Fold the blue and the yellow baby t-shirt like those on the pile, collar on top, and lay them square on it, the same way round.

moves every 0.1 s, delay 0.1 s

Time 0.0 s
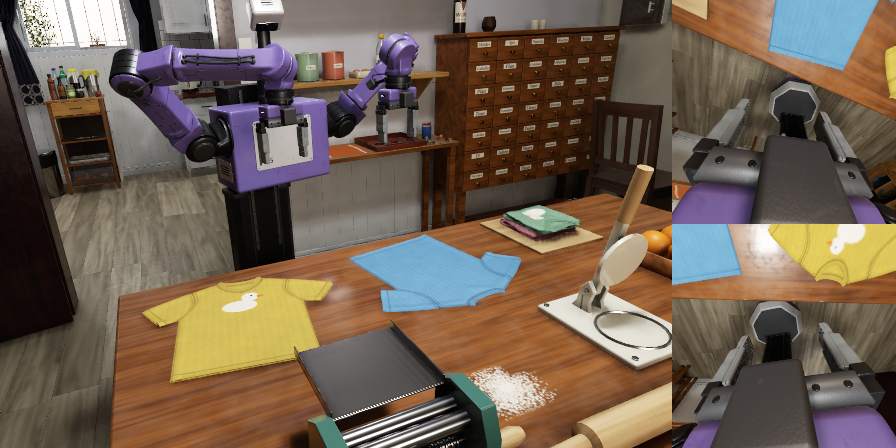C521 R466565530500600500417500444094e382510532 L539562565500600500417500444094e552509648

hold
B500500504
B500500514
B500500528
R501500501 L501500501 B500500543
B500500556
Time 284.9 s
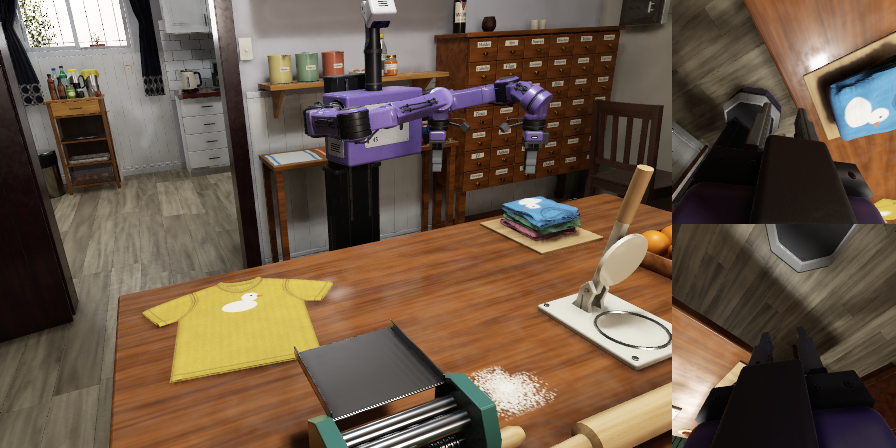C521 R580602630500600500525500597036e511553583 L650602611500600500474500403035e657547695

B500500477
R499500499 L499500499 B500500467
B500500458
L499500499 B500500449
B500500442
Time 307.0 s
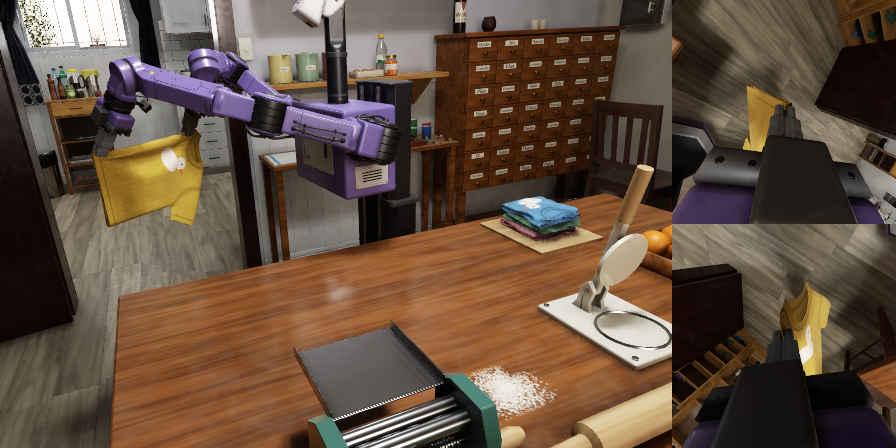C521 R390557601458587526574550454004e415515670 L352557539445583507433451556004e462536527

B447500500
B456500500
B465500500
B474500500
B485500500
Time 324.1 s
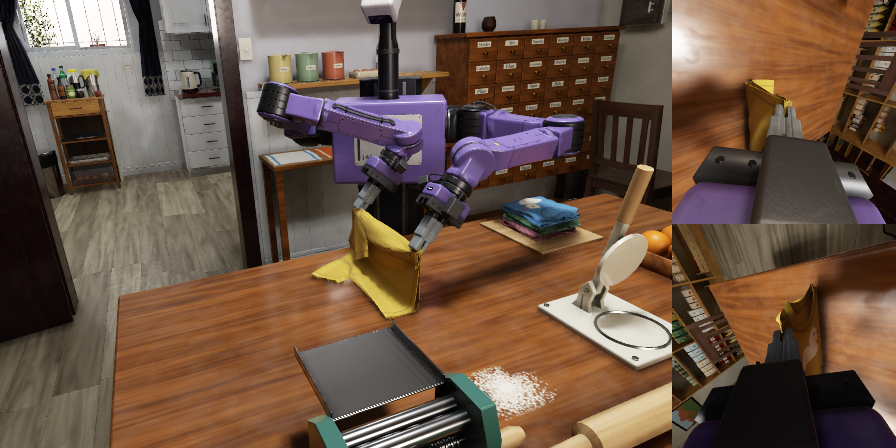C521 R511600533440576477571565527004e464533547 L537601465442575467427435481004e637558533

R525526510499499503500 L525526509502501505500
R526526510499499503500 L525526510502501505500
R526526510499499503500 L525526510502501505500e521515519
R526526510499500503500 L526526510502500504500e519516519
R526526510499500503500 L526525510502500504500
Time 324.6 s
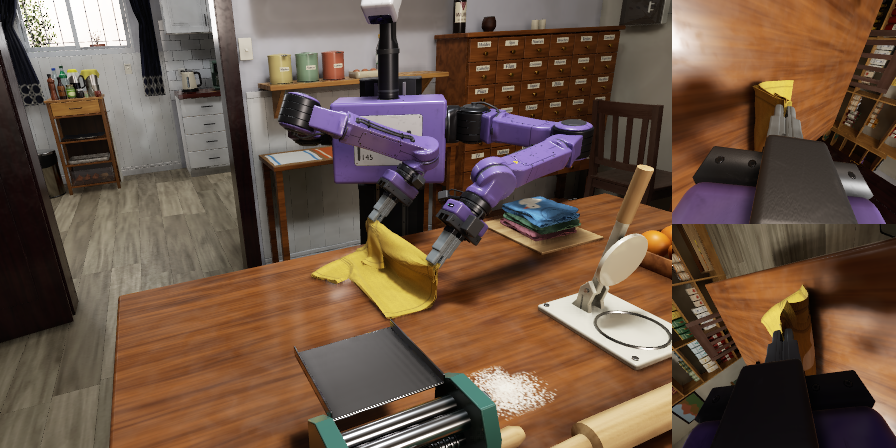C521 R520610536436573476568568527004e477539544 L546610469437571469431430480004e645563539

R526525510499500502500 L526525510502500504500
R525525510498500502500 L526525510502500505500
R525525511498500502500 L526525510502500505500
R525524510 L525524510502500505500
R524523510499500502500 L523523509502500504500
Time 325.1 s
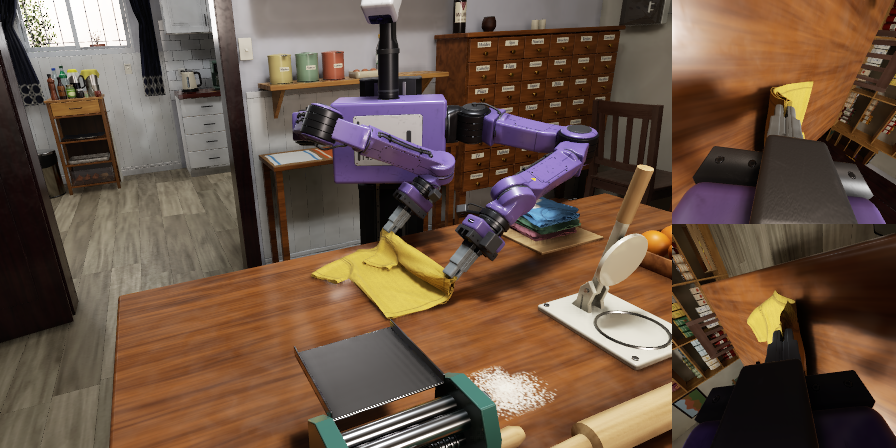C521 R530620539434571475566571525004e491547543 L556620472433568471435427478004e652568546

R521520508 L521520508502500504500
R517516507499499502500e519517505 L517516506
R511511505 L512511505501500502500
R507506503
hold
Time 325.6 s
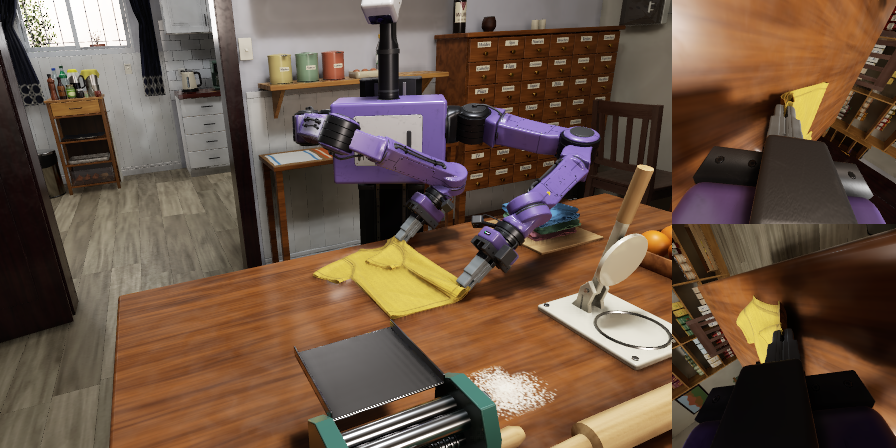C521 R538627542432568474564573525004e500554545 L564627475430566473438425476004e656570551

hold
hold
hold
R500497500500501500530 L500497500500500500529
R500494500 L500494500
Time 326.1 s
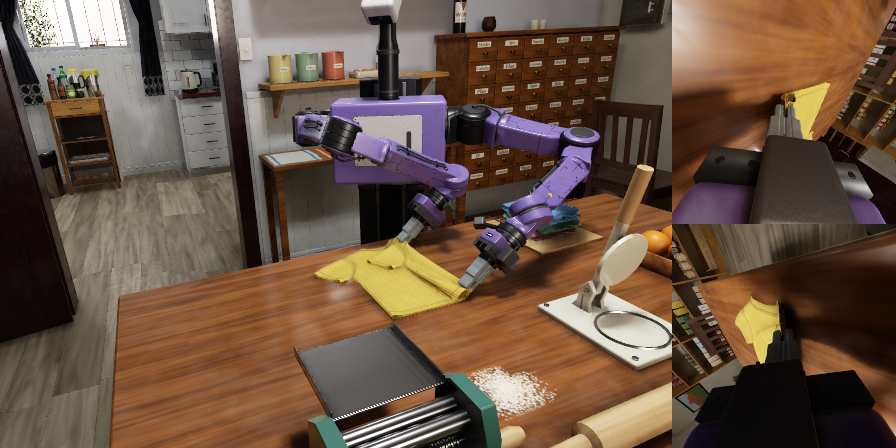C521 R539628543432568473564573525004e501555545 L565628475430566473439425476004e656571552

L500493500
R499496500500500500500
R499498500
R500498501 L501499501
R506496503501500498500 L506497503500500499500
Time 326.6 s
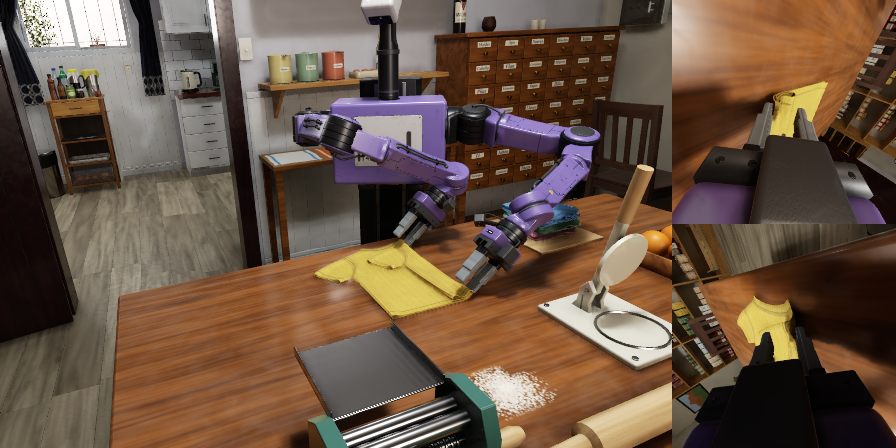C521 R539626543432568474564573524034e501554545 L565626475430566473439425476033e656570552

R512493505502500495500 L512493505500500498500
R515488506504500492500 L515488506501500495500
R513483504505500489500 L513484506502500492500
R506477499506500486500 L504479502503500487500
R498473493507500483500 L495477499504500483500
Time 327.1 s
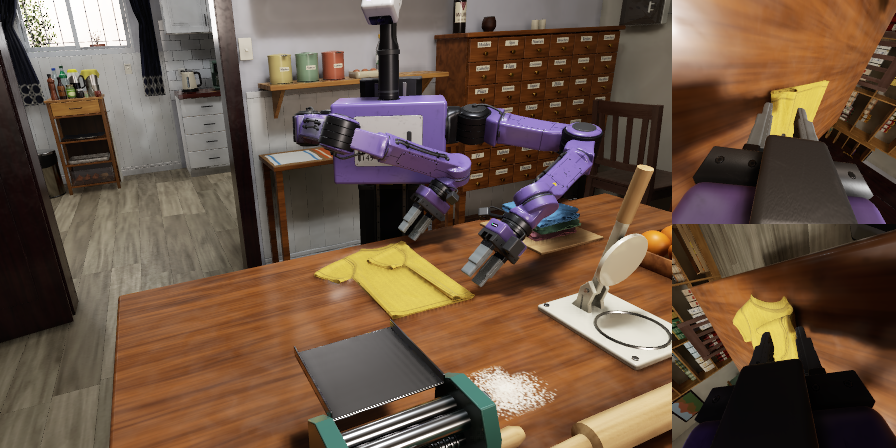C521 R543623544438574476569567527034e500553545 L569623477433569474435428476033e658568554

R490474489507501482500 L487478494504500480500
R484479486507501482500 L482482492504499479500
R478487483507500483500 L479488490503498480500e472488466
R474493481506500485500 L477494490502498482500e470491467
R468497477506500486500 L474498489502498484500e467492467
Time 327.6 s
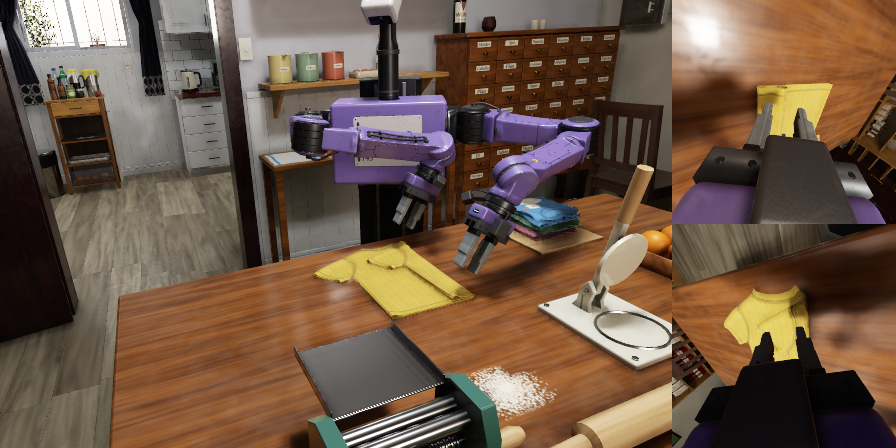C521 R539615540457589484583546532034e482553541 L564616475452585477420447472033e652562546

R462499475506500487500 L471500488502499486500e463492467
R457500471505500488500 L468501488502499486500e459492467
R453500469505500488500 L467503487502499486500
R451500468505500488500 L465503487502499486500
R450500468505500488500 L465504487502498486500
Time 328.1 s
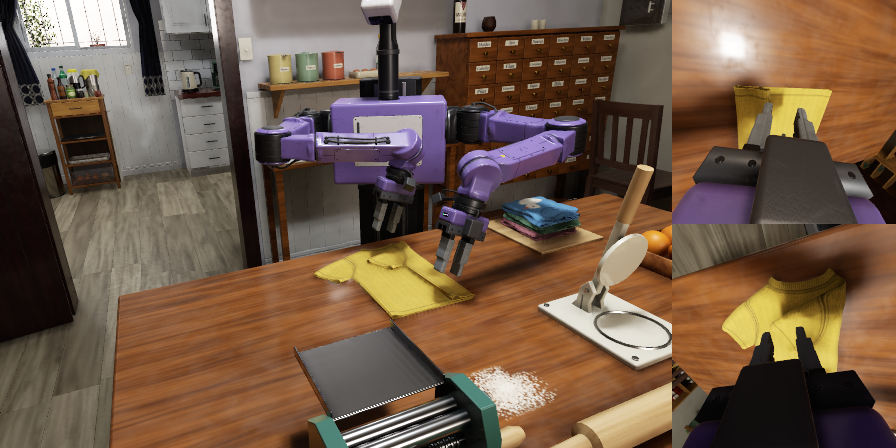C521 R526614531471595489589531534034e458558543 L554616471468592478412462470033e638559534

R451500469505500488500 L466504487501498486500
R452501471505500488500 L467505487501498486500
R454503472504500490500 L468506487501499487500e446497483
R456507474503500491500 L469508488501499488500
R457513475503500492500 L469511489502498488500
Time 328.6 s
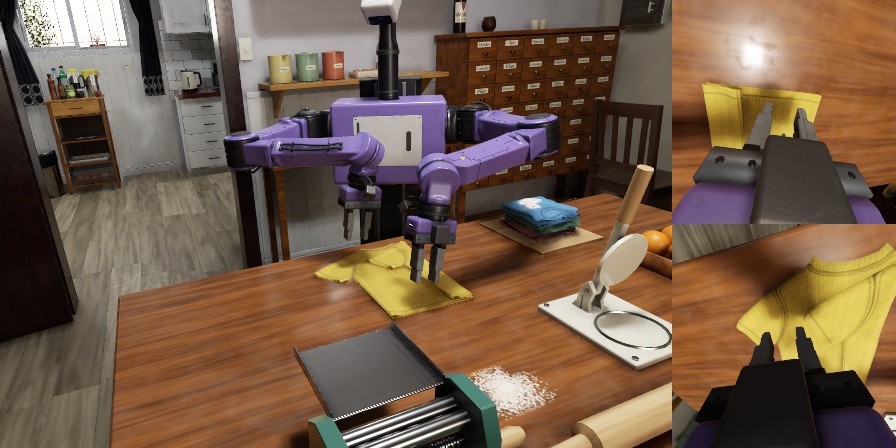C521 R505615519488599496593513536034e437562553 L540618466487597480407481467033e618556525

R458518477503500493500 L470512489501498488500
R460522479503500493500 L471512490501498489500
R463522481502500494500 L474513490501498490500
R470520485502500495500 L479511492501499492500
R477516488 L484509494500499494500
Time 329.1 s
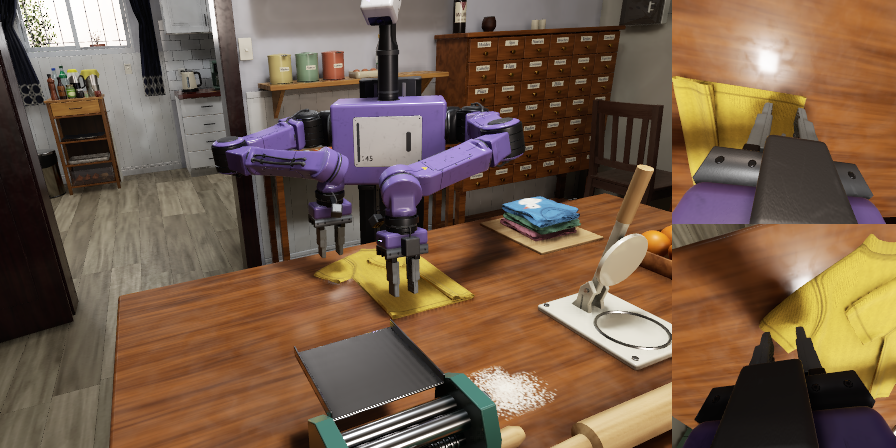C521 R490622511497600500593503536034e426567562 L529623462502598482407496465033e596557522

R486510493501500498500 L490506496500499496500
R493505496
L498501499500500499500
hold
hold
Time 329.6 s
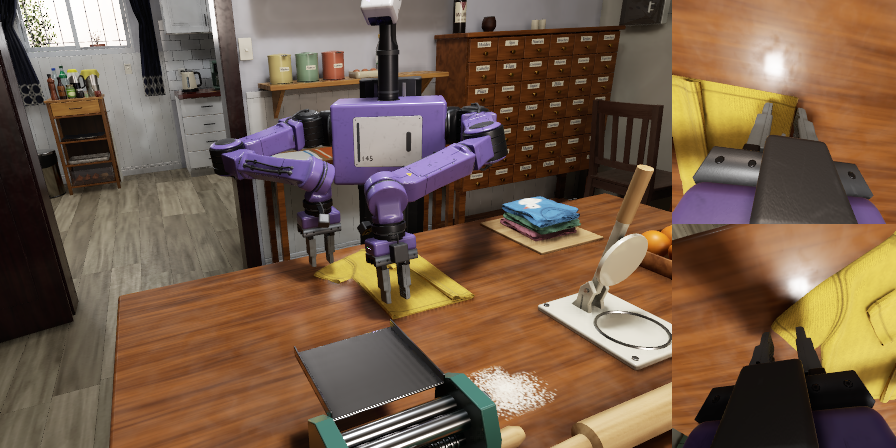C521 R485625508500600501593500536034e424568565 L525625461507598482407500464033e586559523

hold
R501502501 L500501500
R502504501 L501503501
R504507502 L502506501501500501500
R505509502499501500500 L503509501
R505512502 L504511501502500501500
R504514502 L503513500502500501500
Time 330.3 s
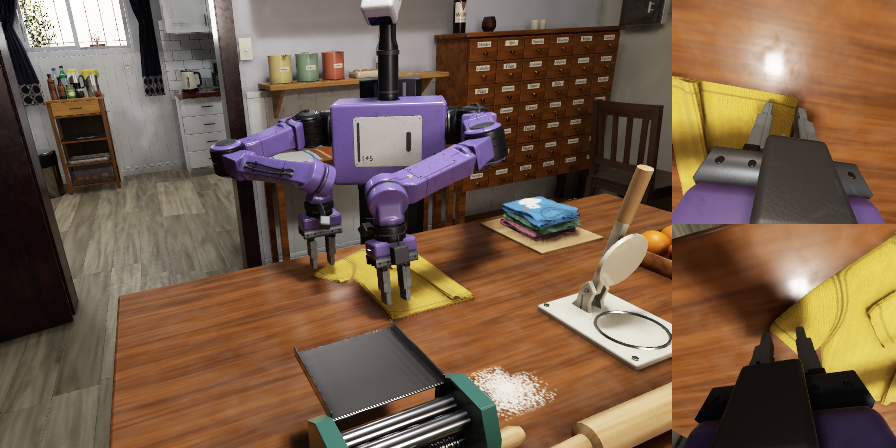C521 R486627509500600501593500536034e424569564 L526626461506598483407500464033e586559523

R503515501 L502513500e499510500
R502514501500500499500e501511502 L501513500e498511500
R501512500 L500512500501500500500
R500510500 L501509500
L500506501
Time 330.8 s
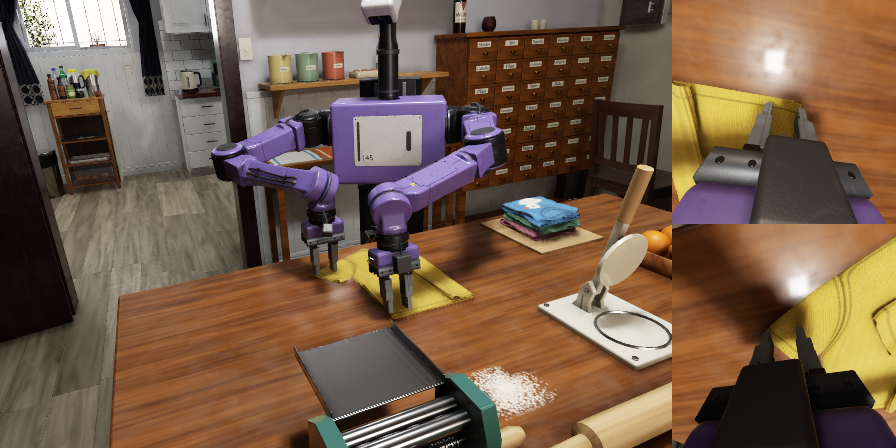C521 R487632509500600500594500535034e425572565 L527631461506599485407500464033e586563523

hold
hold
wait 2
R500502500 L500502499
R500503500
L500503500
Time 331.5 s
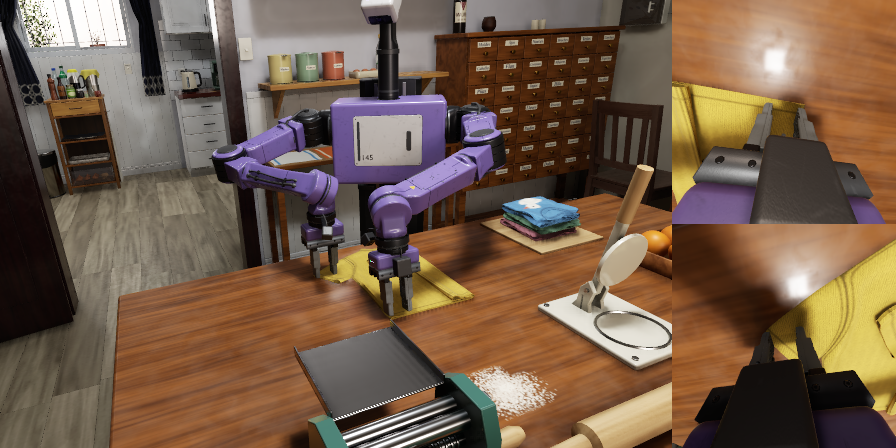C521 R487633509501600500594500535034e425573565 L527632461506599485407500464033e586563523

hold
hold
L500503499
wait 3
R500503500500500500490 L500503500500500500490
R500503500500500500490 L500503500500500500490
R500503500500500500490 L500503499500500500490
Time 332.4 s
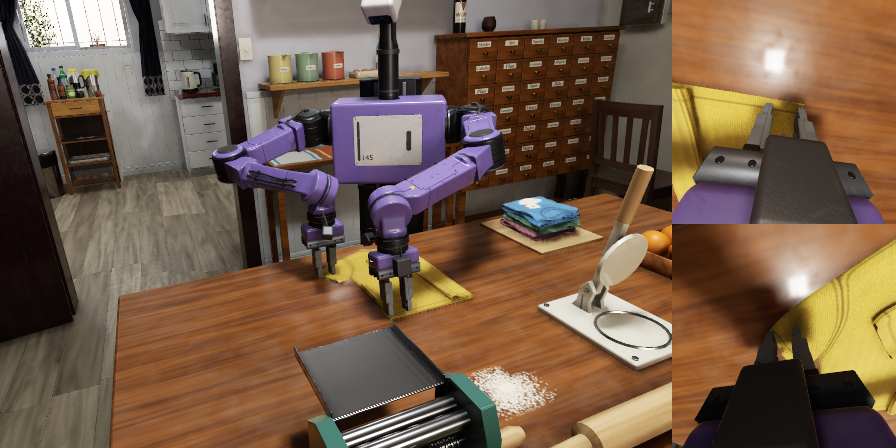C521 R487633509500600499594500535024e425573565 L527632461506599485407500464032e586564523

R500503500500500500490
R500503500501500500490
L500503500500500500490
R499503500501500500493 L500503500500500500490
R499503500500500500493 L501503499500500500493
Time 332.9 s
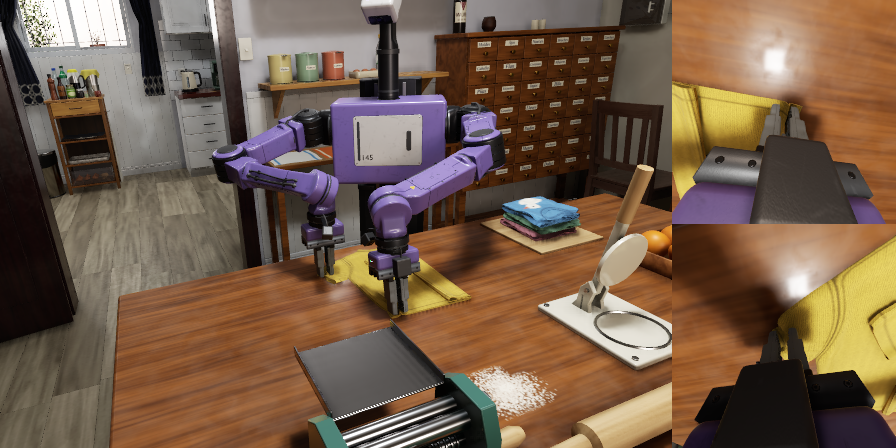C521 R487633509501600499594500535006e425574565 L527632461505599485407500464013e586564523

R499503500500500500495 L500504499500500500493
L500503499
L500503499500500500495
hold
hold
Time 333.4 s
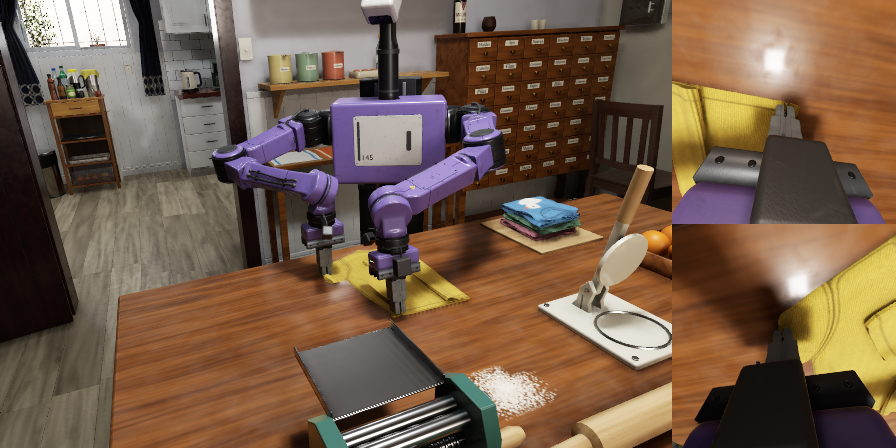C521 R487633509501600499594500535002e424574565 L527632461505599485407500464002e586563523

hold
L501504499
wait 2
R501498500500500501500 L501503499
R502493501500500502500 L501501499499500501500
R505485502499500504500 L501500499499500503500
R508478503499500505500 L502498500498500505500
R512473504498499506500 L503496500497500506500
R514471506498499507500 L503494501497501507500
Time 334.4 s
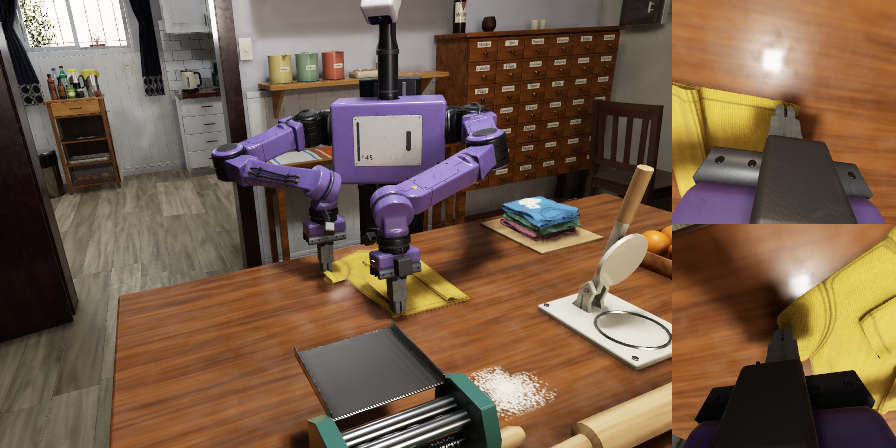C521 R488630510498600499594503535002e425571564 L527632461503599484406497465002e588563523

R516473507498499508500 L503494501497501508500
R518475508498500508500 L503494502497501509500
R521478509497500510500 L503495501496501510500
R524480510496500511500 L504495502496502511500
R527482511495500512500 L504495502495502512500
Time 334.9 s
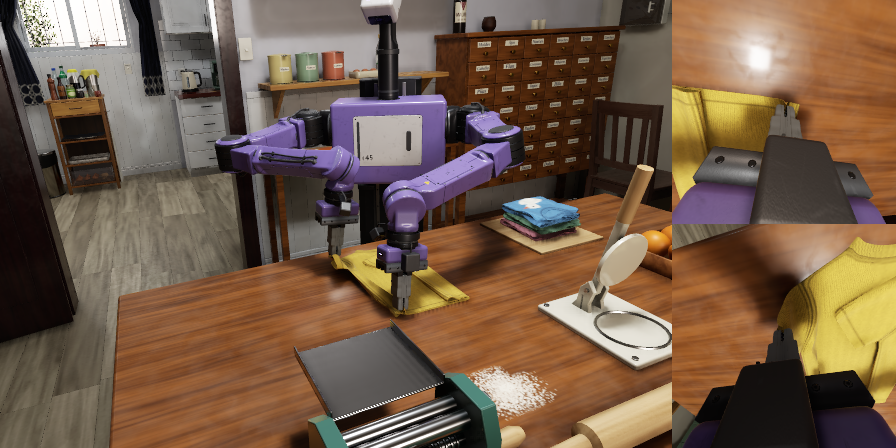C521 R494620512488599496593513536002e430565558 L528630461493598480407486466002e598562522

R530484512495500512500 L505495503495502512500
R531487513495500512500 L505496502495502512500e533506505
R532491513495500513500 L506497502495502512500
R532496514495500514500 L506498502495502513500
R532500513494500515500 L506499503495502514500
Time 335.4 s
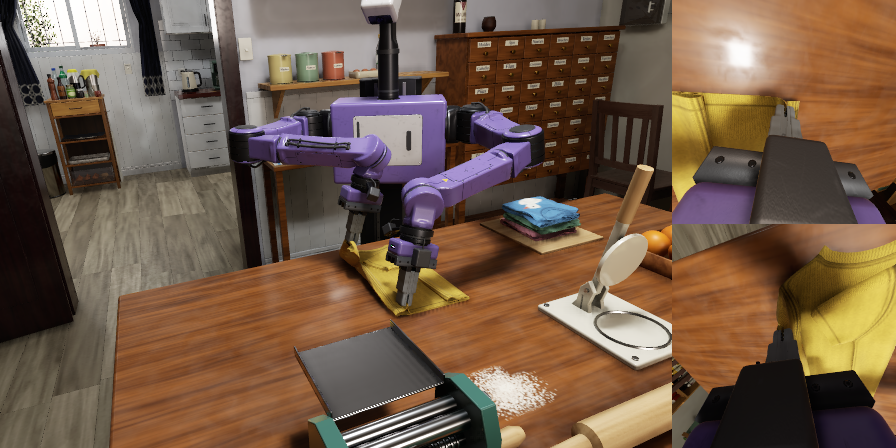C521 R505614516473596490589529535002e442557550 L530629462478594475409470470002e610562523

R532504513493500515500 L506500503494503514500
R531508513493500516500 L506500503494503514500
R530512513493500516500 L506501503494503514500
R529514512493500516500 L506501502494502514500
R527517511493500515500 L506502503495502514500
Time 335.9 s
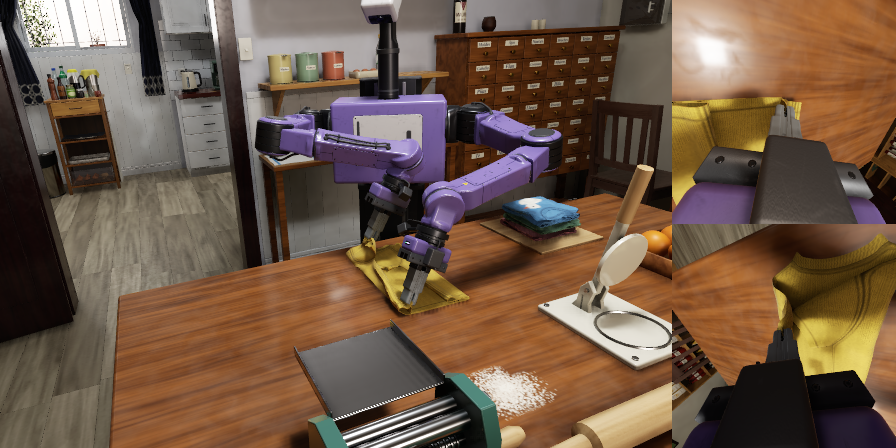C521 R516615520456588484582547532002e461552543 L532628463462588470415454475002e622566526

R524519510493500515500 L506501502495502514500
R521522509494500514500 L506502503495503513500e522517513
R518522508495500512500 L505502503495502512500e521514513
R514520506496500510500 L505502502496502510500e516514511
R511517504496499508500 L504501501497501508500
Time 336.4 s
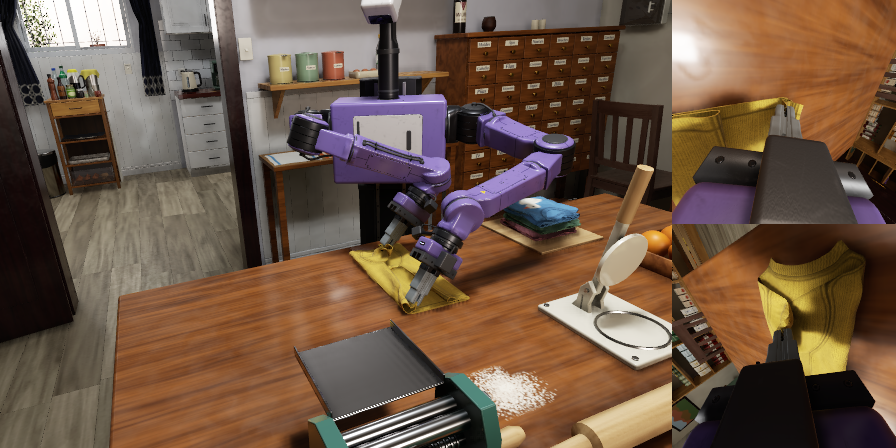C521 R526623524438575477570566527002e482552542 L534629464445576466424437481002e631571531

L502501501498501505500
hold
R501502501 L500500501
hold
hold
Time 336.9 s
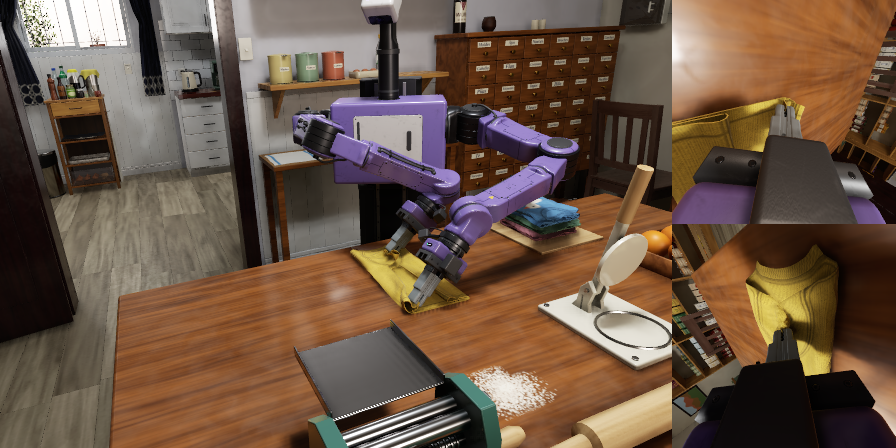C521 R529627525433569474565572525002e490554542 L535630464440571465429432484002e634573533

hold
R501499501500501500518 L502498500500500500518
R503498501 L503497501
R504497502 L504496501
R505497502 L505498502
